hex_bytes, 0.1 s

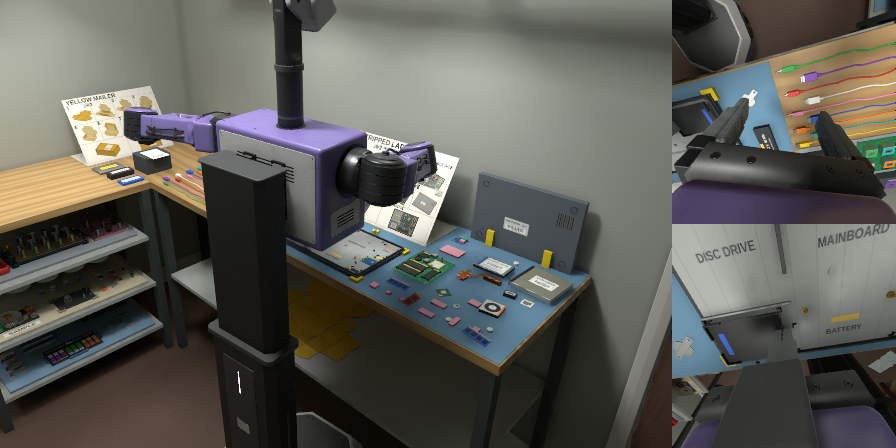R -60 796 1493, 1 100 0, 72 0 -69, 1. L -275 709 1675, 0 100 0, -37 0 93, 94. Base. Camera 840, 0 45 89, 100 -1 0

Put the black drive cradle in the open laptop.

7FA7FF821800800800FF0800800800800800800000800800800
